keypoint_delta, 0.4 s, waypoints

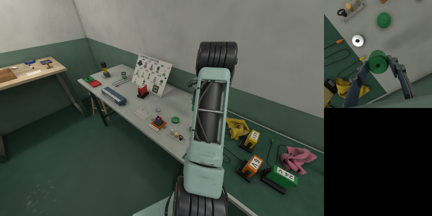R 238 537 646, 1 100 1, -51 0 86, 57. Base. Camera 690, 0 66 75, 100 0 0

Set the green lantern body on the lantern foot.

R400500484518500525481500475 B500500500
